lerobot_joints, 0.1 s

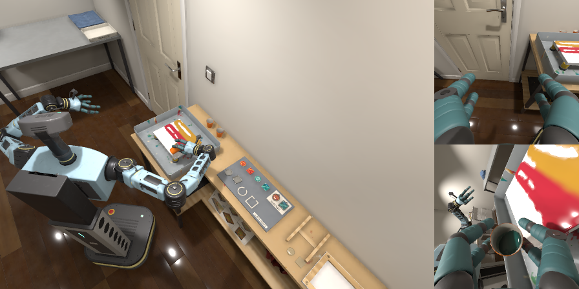R joints 75 119 -86 102 -16 79 -118, 330 -416 133, 37 85 -38, 18 -47 -86, 37, tips 19 -27 131, 19 27 131, -19 28 131, -19 -28 131. L joints 51 63 -32 128 -105 60 -75, 508 137 197, 64 -57 -52, -67 -74 0, 100, tips 19 58 131, 19 -58 131, -19 -58 131, -19 58 131. Torso joints 603. Base. Camera -420 -643 1174, 61 0 -79, 11 -99 8
{"right_j1.pos": 74.8, "right_j2.pos": 118.7, "right_j3.pos": -85.9, "right_j4.pos": 102.4, "right_j5.pos": -16.1, "right_j6.pos": 79.4, "right_j7.pos": -117.8, "right_grip.pos": 33, "right_thumb_x.pos": 18.6, "right_thumb_y.pos": -26.8, "right_thumb_z.pos": 131.2, "right_index_x.pos": 18.6, "right_index_y.pos": 26.5, "right_index_z.pos": 131.3, "right_middle_x.pos": -18.6, "right_middle_y.pos": 27.6, "right_middle_z.pos": 131.3, "right_ring_x.pos": -18.6, "right_ring_y.pos": -27.6, "right_ring_z.pos": 131.0, "left_j1.pos": 50.7, "left_j2.pos": 62.9, "left_j3.pos": -32.2, "left_j4.pos": 128.1, "left_j5.pos": -105.0, "left_j6.pos": 59.8, "left_j7.pos": -75.2, "left_grip.pos": 89, "left_thumb_x.pos": 18.6, "left_thumb_y.pos": 58.1, "left_thumb_z.pos": 130.8, "left_index_x.pos": 18.6, "left_index_y.pos": -57.8, "left_index_z.pos": 131.1, "left_middle_x.pos": -18.6, "left_middle_y.pos": -57.8, "left_middle_z.pos": 131.4, "left_ring_x.pos": -18.6, "left_ring_y.pos": 58.0, "left_ring_z.pos": 131.2, "t1.pos": 603.3, "forward.pos": 0.0, "left.pos": 0.0, "turn_left.pos": 0.0}

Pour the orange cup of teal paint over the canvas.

{"right_j1.pos": 73.7, "right_j2.pos": 115.5, "right_j3.pos": -87.1, "right_j4.pos": 98.4, "right_j5.pos": -12.4, "right_j6.pos": 82.7, "right_j7.pos": -114.1, "right_grip.pos": 34, "right_thumb_x.pos": 18.6, "right_thumb_y.pos": -26.9, "right_thumb_z.pos": 131.4, "right_index_x.pos": 18.6, "right_index_y.pos": 26.9, "right_index_z.pos": 131.3, "right_middle_x.pos": -18.6, "right_middle_y.pos": 19.9, "right_middle_z.pos": 129.4, "right_ring_x.pos": -18.6, "right_ring_y.pos": -19.8, "right_ring_z.pos": 129.3, "left_j1.pos": 50.7, "left_j2.pos": 63.0, "left_j3.pos": -32.2, "left_j4.pos": 128.1, "left_j5.pos": -105.0, "left_j6.pos": 59.8, "left_j7.pos": -75.2, "left_grip.pos": 89, "left_thumb_x.pos": 18.6, "left_thumb_y.pos": 58.2, "left_thumb_z.pos": 130.8, "left_index_x.pos": 18.6, "left_index_y.pos": -58.1, "left_index_z.pos": 131.0, "left_middle_x.pos": -18.6, "left_middle_y.pos": -57.9, "left_middle_z.pos": 131.3, "left_ring_x.pos": -18.6, "left_ring_y.pos": 58.1, "left_ring_z.pos": 131.1, "t1.pos": 603.3, "forward.pos": 0.0, "left.pos": 0.1, "turn_left.pos": 0.0}
